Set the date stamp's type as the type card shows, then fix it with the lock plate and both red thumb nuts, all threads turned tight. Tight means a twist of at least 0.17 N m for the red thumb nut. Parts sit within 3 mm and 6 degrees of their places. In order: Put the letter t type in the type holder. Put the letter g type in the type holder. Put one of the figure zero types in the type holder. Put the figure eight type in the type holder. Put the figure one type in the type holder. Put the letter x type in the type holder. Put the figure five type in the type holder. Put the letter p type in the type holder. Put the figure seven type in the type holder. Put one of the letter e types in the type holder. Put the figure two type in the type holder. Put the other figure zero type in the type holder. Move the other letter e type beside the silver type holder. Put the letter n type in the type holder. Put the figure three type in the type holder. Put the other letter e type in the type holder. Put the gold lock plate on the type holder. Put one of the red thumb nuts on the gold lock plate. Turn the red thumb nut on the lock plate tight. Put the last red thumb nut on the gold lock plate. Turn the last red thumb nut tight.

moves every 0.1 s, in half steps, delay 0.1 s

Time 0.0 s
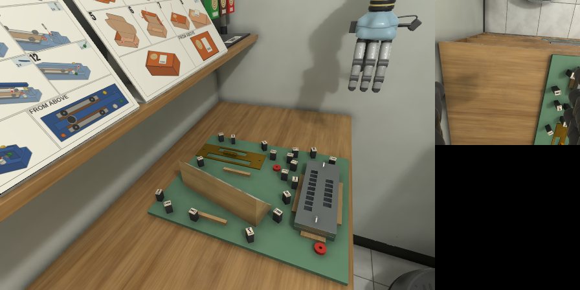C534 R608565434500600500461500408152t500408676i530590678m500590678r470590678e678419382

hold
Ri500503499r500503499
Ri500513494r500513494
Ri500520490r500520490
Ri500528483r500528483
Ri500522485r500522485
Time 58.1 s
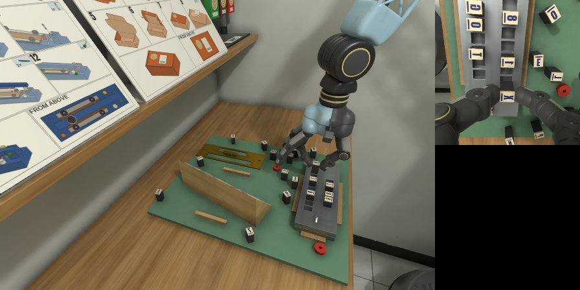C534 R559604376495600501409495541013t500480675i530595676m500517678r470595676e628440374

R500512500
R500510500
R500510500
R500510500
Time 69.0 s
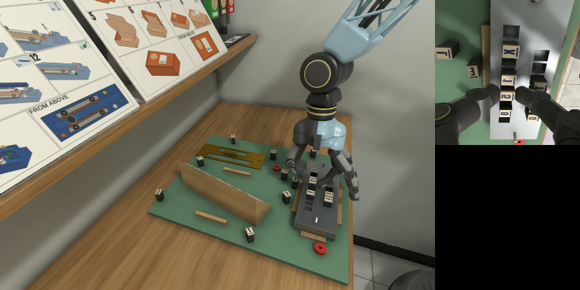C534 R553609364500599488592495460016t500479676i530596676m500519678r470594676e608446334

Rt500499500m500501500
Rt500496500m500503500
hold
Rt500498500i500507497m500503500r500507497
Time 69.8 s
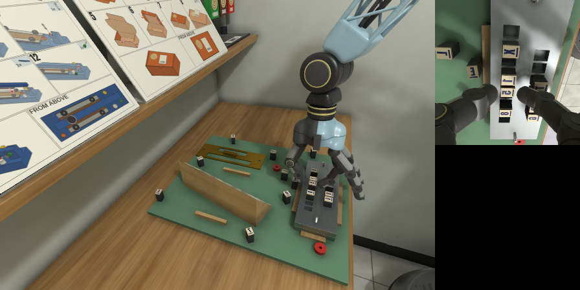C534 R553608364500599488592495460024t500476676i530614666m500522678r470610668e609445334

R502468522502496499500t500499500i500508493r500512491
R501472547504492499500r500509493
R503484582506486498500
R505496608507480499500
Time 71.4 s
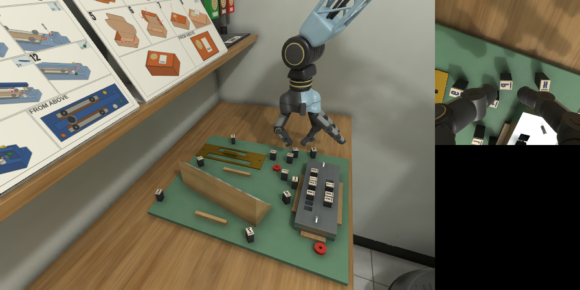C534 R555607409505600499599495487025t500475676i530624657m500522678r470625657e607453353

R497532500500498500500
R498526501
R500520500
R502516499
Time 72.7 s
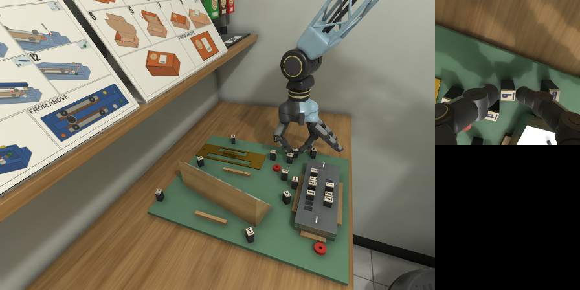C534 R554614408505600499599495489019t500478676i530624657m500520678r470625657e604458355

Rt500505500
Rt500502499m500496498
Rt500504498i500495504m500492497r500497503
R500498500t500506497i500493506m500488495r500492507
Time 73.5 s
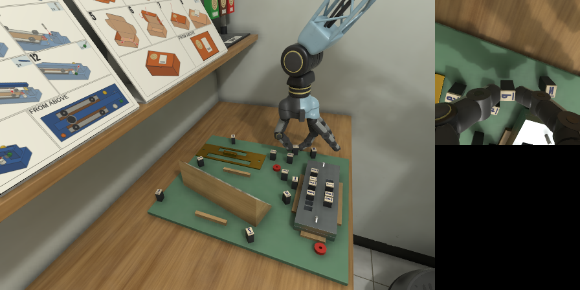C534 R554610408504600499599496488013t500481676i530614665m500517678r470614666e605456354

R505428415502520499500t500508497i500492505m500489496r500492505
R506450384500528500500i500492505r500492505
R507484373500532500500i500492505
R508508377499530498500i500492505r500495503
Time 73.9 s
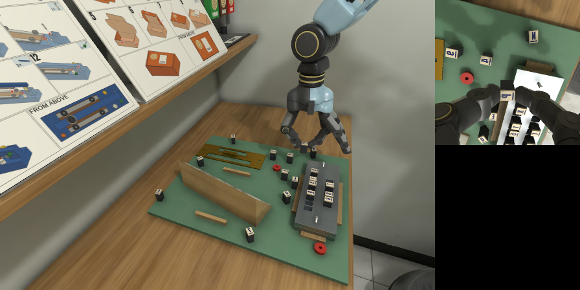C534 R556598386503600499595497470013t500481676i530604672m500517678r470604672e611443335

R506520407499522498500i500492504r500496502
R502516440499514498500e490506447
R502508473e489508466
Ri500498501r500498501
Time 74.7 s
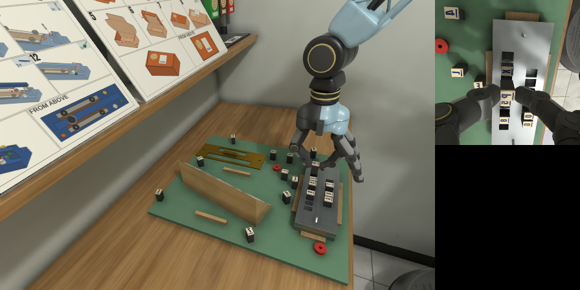C534 R557601372504600498591495459013t500481676i530595676m500517678r470599675e609443324

R500502500
R503506500499500498500
R502508499
R500510500
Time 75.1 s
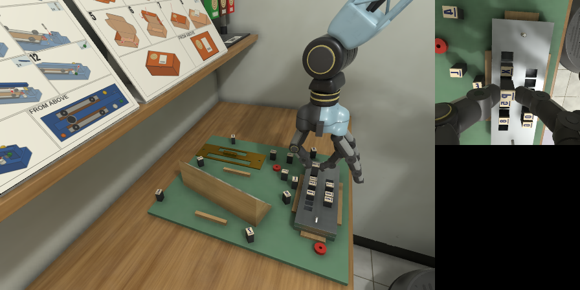C534 R557602372505600498591494459013t500481676i530595676m500517678r470599675e609444324

R500510500
R500512500
R500512500
R500512500
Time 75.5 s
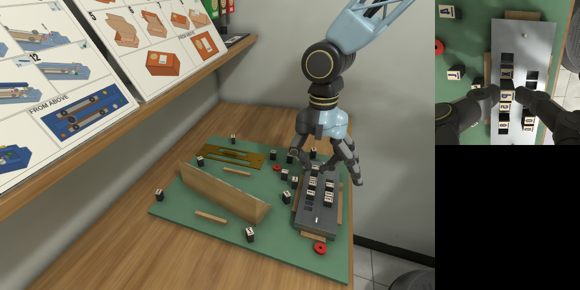C534 R557605372505600498591494459013t500481676i530595676m500517678r470599675e608446325

R500512500
R500512500
R500512500
R500510500
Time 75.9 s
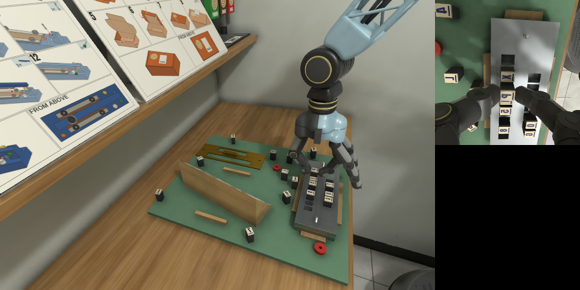C534 R557607372505600498591494459013t500481676i530595676m500517678r470599675e607447326

R500510500
R500510500
R500512500
R500512500
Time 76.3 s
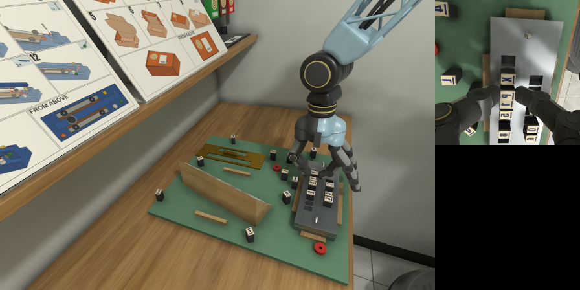C534 R557609372505600498591494459013t500481676i530595676m500517678r470599675e605448326

R501510502
hold
hold
R500500500
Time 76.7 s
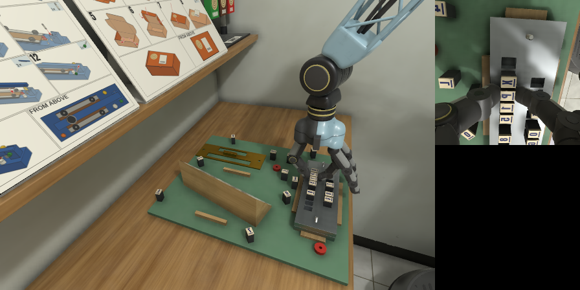C534 R557611372505600498591494459013t500481676i530595676m500517678r470599675e605449326

hold
Rt500504499m500494498
Rt500499500m500499500
Rm500501500
Rt500499500
R500500500t500499500m500501500
Rt500499500
Rt500498500m500502500
hold
Ri500502499r500502499
Ri500515492r500513492
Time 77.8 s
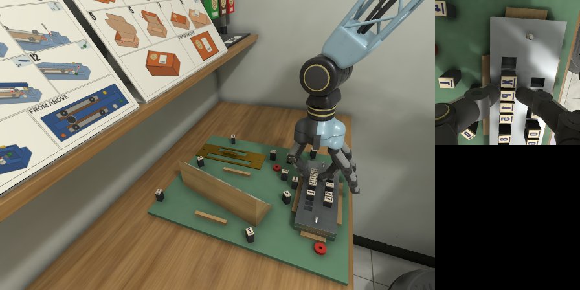C534 R557611372505600498591494459020t500478676i530595676m500521678r470599675e605449326

R500492500i500517491r500516490
R500478500t500499500i500516490r500516490
R491452492500496500500i500514490r500514489
R473426478500490500500i500512490r500510492
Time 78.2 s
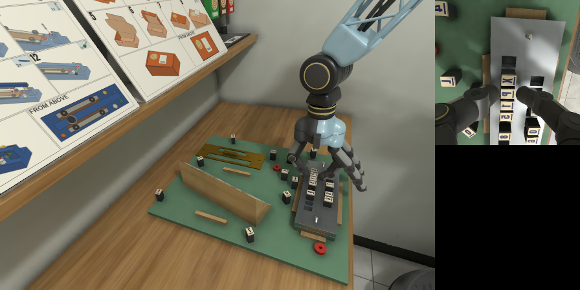C534 R557608372505600498591494459021t500477676i530612667m500521678r470615665e607447325

R446412456500480500500i500510492r500507494
R421414435500470500500
R402434419500462500500r500502498
R390460411500458500500i500501499
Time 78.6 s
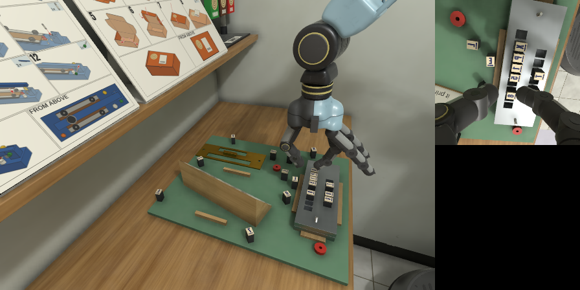C534 R544591362505600498597495475021t500477676i530624657m500521678r470624658e611442316

R386488409500456500500
R386508409500456500500
R393528411500458503500
R404550422500462503500e452570487
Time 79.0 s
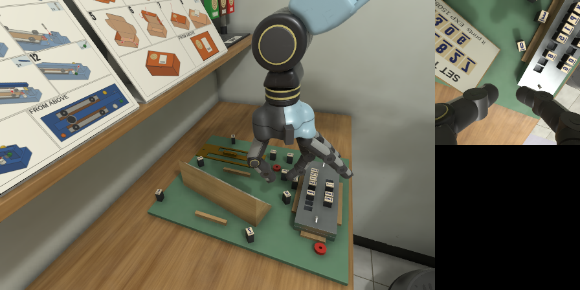C534 R522588343506600500600494505021t500476676i530625657m500521678r470624657e603452309

R428568440500472503500
R455578464500482503500
R479568483500492503500
R494548495
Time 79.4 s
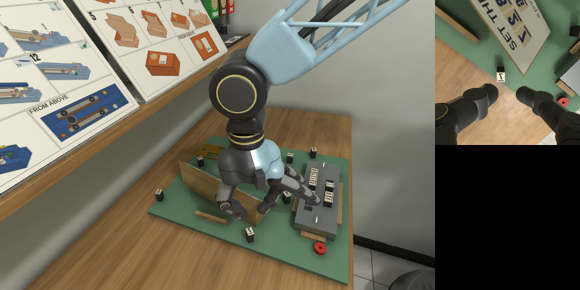C534 R509600333506600502597494523021t500476676i530625657m500521678r470624657e596463308

R500526503
R502512503
R501502502
hold
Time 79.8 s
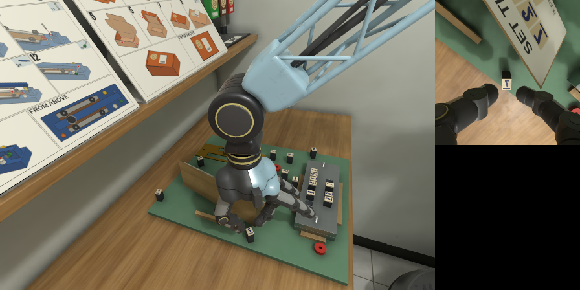C534 R508607332505600501597495524021t500476676i530625657m500521678r470624657e594468308

hold
R501512502500496500500
R500526500500492500500
R500532500
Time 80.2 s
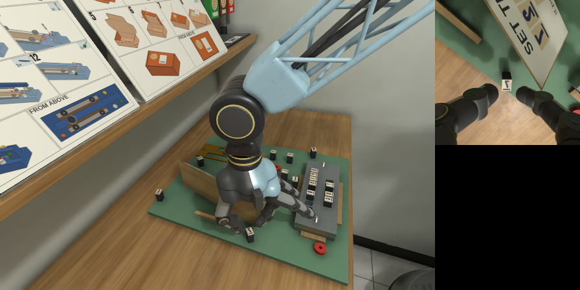C534 R508609332505600502596495526021t500476676i530625657m500521678r470624657e593469308

R498528501
R500522500
R500516500
hold
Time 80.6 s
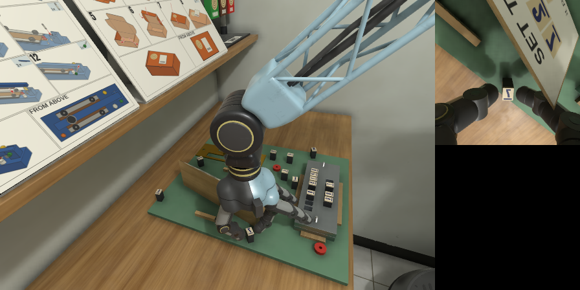C534 R508614332505600502596495527021t500476676i530625657m500521678r470624657e591472309

hold
hold
Rt500504500m500496500
Rt500505500m500495500
Rt500505500m500495500
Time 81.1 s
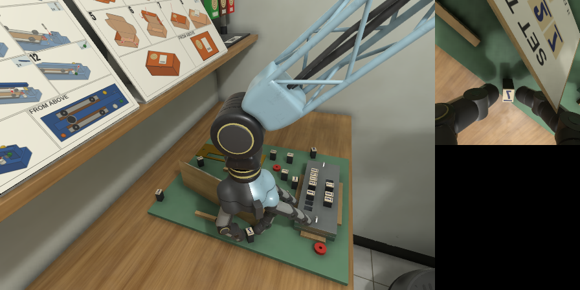C534 R508615332505600502596495527016t500479676i530625657m500518678r470624657e591472309

Rt500505500m500494500
Rt500505500m500494500
Rt500502499m500497498
Rt500504498i500496503m500493496r500496503
R500502500t500507497i500493506m500488495r500493506
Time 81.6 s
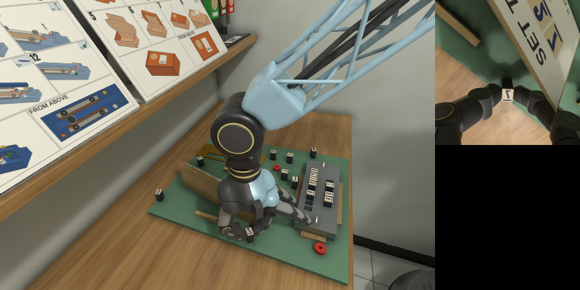C534 R508614332505600502596495527011t500482676i530624657m500516679r470624657e591472309

R500494500t500507497i500492506m500488495r500492506
R502480499t500508497i500492506r500492506
R510460503498494501500i500492506r500492506
R525444509498484501500i500492505r500492505
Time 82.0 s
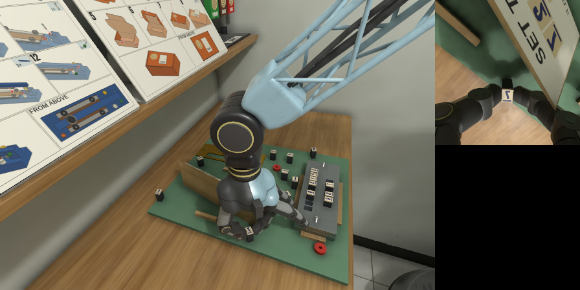C534 R508613332505600502596495527009t500482676i530616663m500515678r470616663e592471308

R547446522500468500500i500492505r500492505
R573466529499452498500i500492505r500492505
R594486536499438498500i500492505r500492505
R604496543499432498500i500492504r500492504
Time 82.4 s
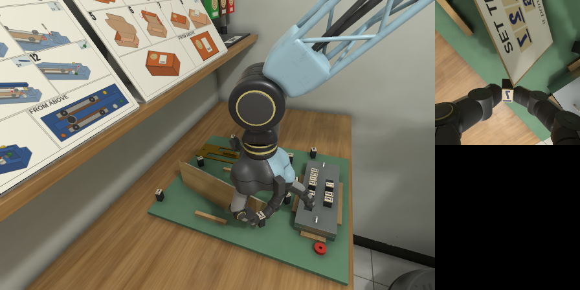C534 R519604336503600502586496551009t500482676i530606670m500515678r470606670e601455314

R606498542500432500500i500491504r500492504
R601500538502434499500i500493504r500493504
R580500531500446497500
R556500523500464497500
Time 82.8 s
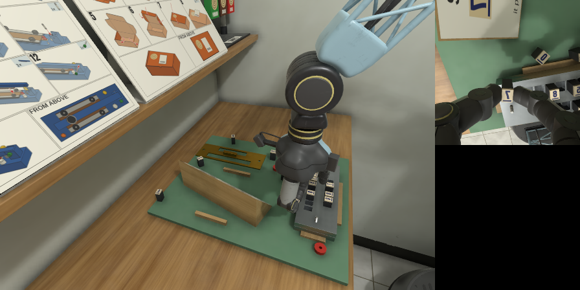C534 R540603345502600504552496585009t500482676i530596675m500515678r470597675e609443324

R530500512500480497500e513486523
Re506494511
R503498500
R500500500
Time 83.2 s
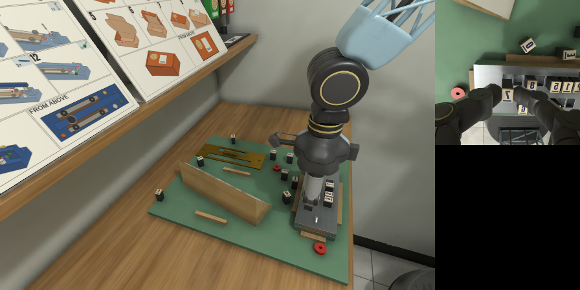C534 R546603347502600504540495591009t500482676i530595677m500515678r470595676e611441327

hold
R501502502
R504506502500502503500
R504508502
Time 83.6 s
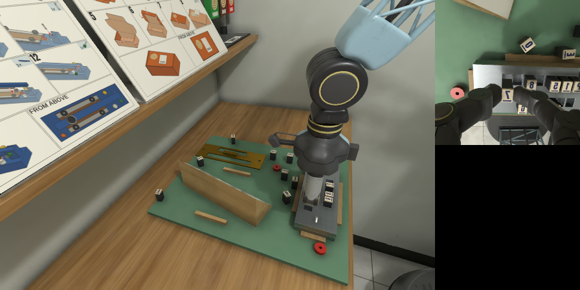C534 R546604347502600504541495591009t500482676i530595677m500515678r470595677e611442327

R503510500
R500510500
R500510500
R500510500
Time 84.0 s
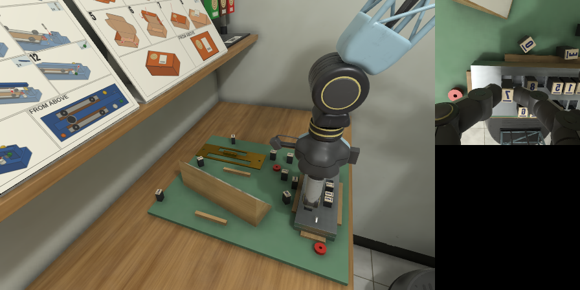C534 R546606347501600504542496591009t500482676i530595677m500515678r470595677e610443327

R500510500
R500510500
R500510500
R501508502
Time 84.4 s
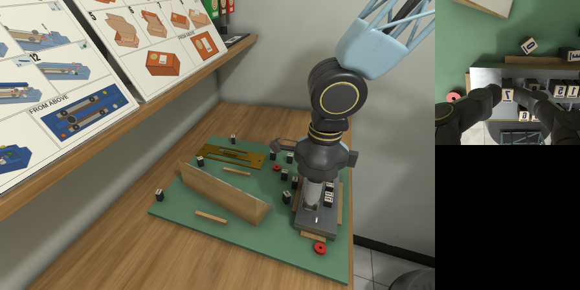C534 R546608347501600504542496591009t500482676i530595677m500515678r470595677e609444327

hold
hold
R500500500
hold
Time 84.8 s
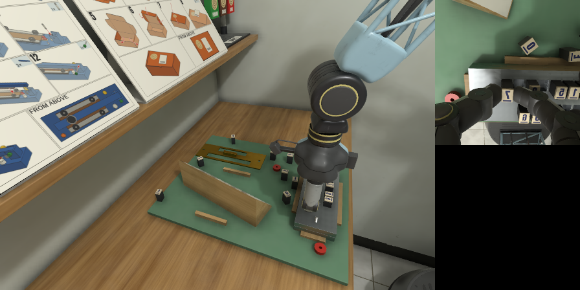C534 R546609347501600504542496591009t500482676i530595677m500515678r470595677e609444327

Rt500504498m500494498
R500498500t500499500m500499500
Rm500501500
Rt500499500
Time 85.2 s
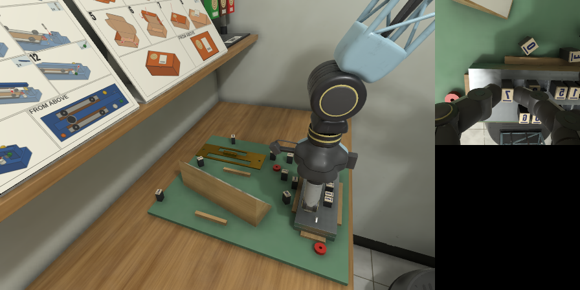C534 R546609347501600504542496591011t500481676i530595677m500515678r470595676e609444327

Rt500499500m500501500
Rm500501500
Rt500495500i500502499m500505500r500502499
Rt500494500i500515491m500507500r500515491
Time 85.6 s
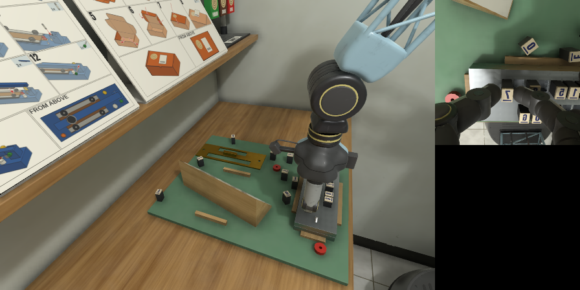C534 R546609347501600504542496591014t500480676i530595677m500517678r470595676e609444327

Rt500495500i500517491r500519489
Ri500516490m500505500r500520488
Ri500516489m500505501r500516489
Ri500512490m500505501r500511492
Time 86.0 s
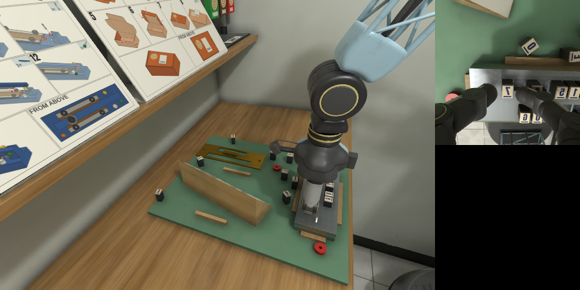C534 R546608347501600504542496591023t500475676i530615665m500521677r470618663e609444327

R501496502i500509492m500506501r500506494
R501486502
R501480502i500503497m500506501r500503497
R501478504i500503497m500503501
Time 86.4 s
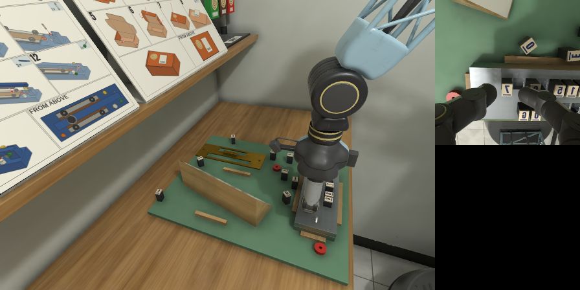C534 R546607347501600504542496591027t500475676i530619662m500525678r470620661e609443327

R499484521502496499500i500503497m500498500r500505496
R497492548506492498500i500503497r500505496
R495504578509490495500i500504497m500497500r500503497
R495512601511488494500
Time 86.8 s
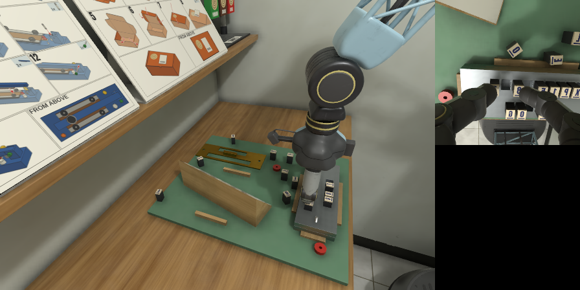C534 R546604354502600507538493592027t500475676i530616664m500525678r470624658e611442328

R493516599511488494500
R496516574509490495500i500505496r500503497
R498510540506494498500i500505496
R499506516r500504496
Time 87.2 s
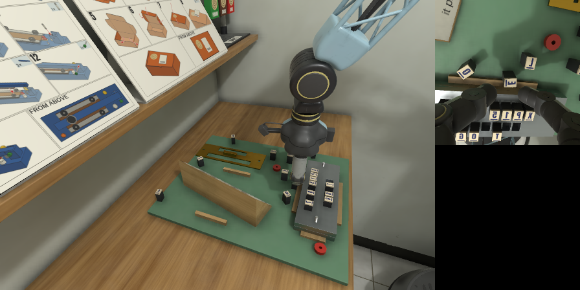C534 R545607371505599513531486594026t500475676i530622660m500523678r470622660e607447333

hold
Ri500502498
hold
hold
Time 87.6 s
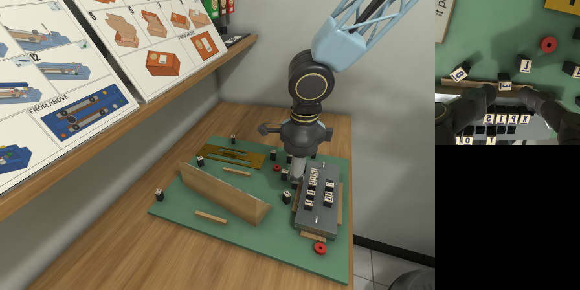C534 R544608372505599514530485594026t500475676i530623659m500523678r470622660e606448333

R500512500501498502500
R502524499i500503497
R502532499
R500528500
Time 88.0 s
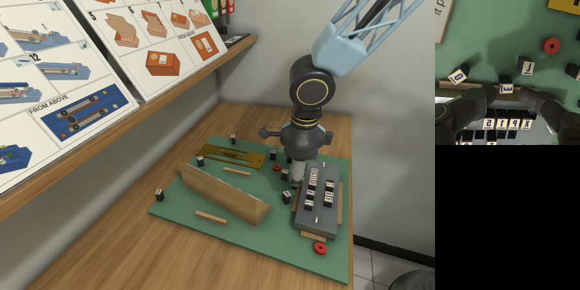C534 R545612372504599515530485594026t500475676i530623659m500523678r470622660e604450333

R500522500
R500514500
hold
hold
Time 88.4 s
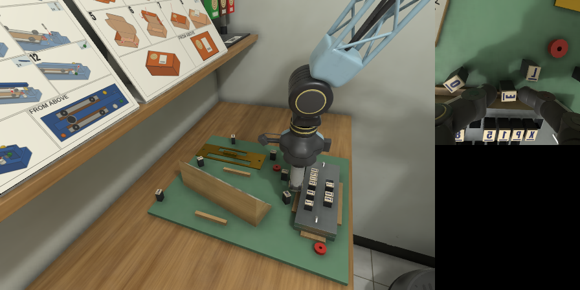C534 R544615372504599515530485594026t500475676i530622659m500523678r470622660e603452333

hold
Rt500504500i500502498m500496500r500503497
Rt500505500m500495500
Rt500505500m500494500
Rt500505500i500503497m500494500
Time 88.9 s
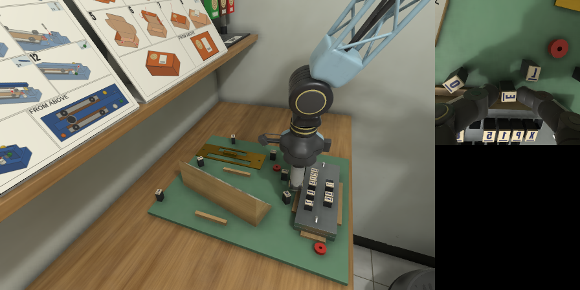C534 R545615372504599515530485594018t500478676i530621660m500519678r470621660e603452334

Rt500505500m500494500
Rt500502499i500503497m500496498
Rt500504498i500501499m500492496r500501499
Rt500507497i500497503m500488495r500497503
R500494500t500508497i500493505r500493505
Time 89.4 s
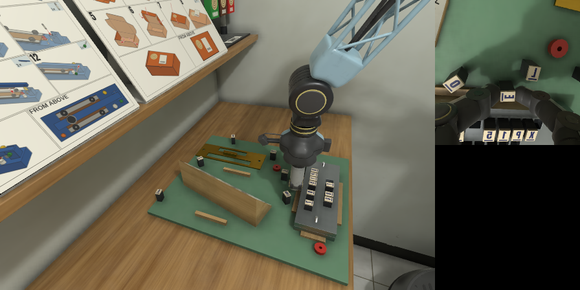C534 R545615372504599515530485594014t500479676i530620661m500517678r470620661e603452333

R501480502500498500500i500492506r500492506
R504456502499490498500t500508497i500492506r500492506
R512432506496474498500i500492505r500492505e544448524
R522430508495450496500r500493504e557440544
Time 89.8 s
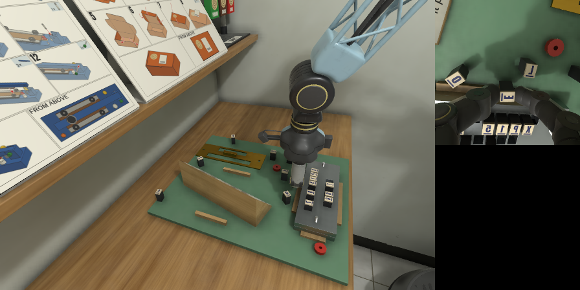C534 R545609372504599514525485596013t500480676i530611668m500516678r470611668e607447335

R532448515493426498500
R536472517492410496500i500494503r500494503
R538488519493406498500i500493504r500493504
R539496518494408499500
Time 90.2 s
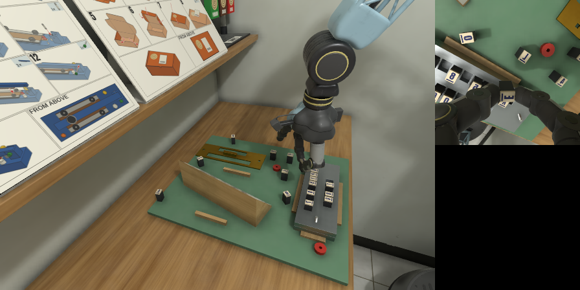C534 R550600375500599512480489597013t500480676i530605671m500516678r470605672e617439345

R539504518494408499500i500494503r500495503
R538508519496406501500
R533510517497420502500
R524508512498442501500
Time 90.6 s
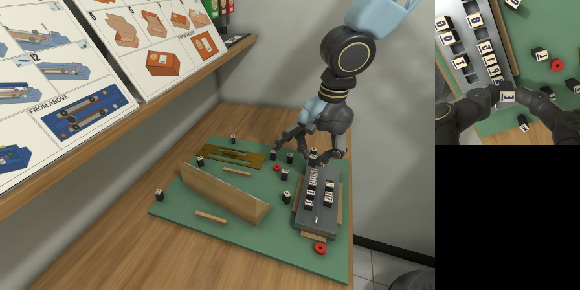C534 R559601379493600506419491558013t500480676i530597676m500516678r470597676e628435364

R514506505500468500500t500508497i500498501r500500499
hold
Rr500499500
Rr500498501
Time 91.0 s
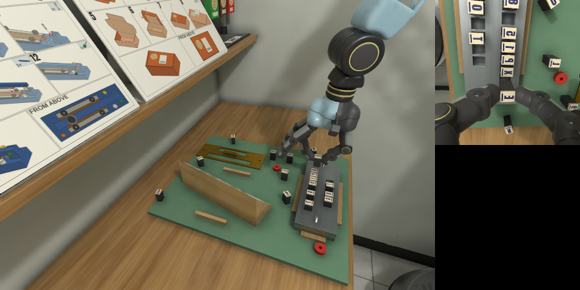C534 R561601380491600504409490540013t500480676i530595676m500517678r470597675e630435368

hold
R500502500500502503500
R500506503499502506500
R500510503499500506500
R500512503
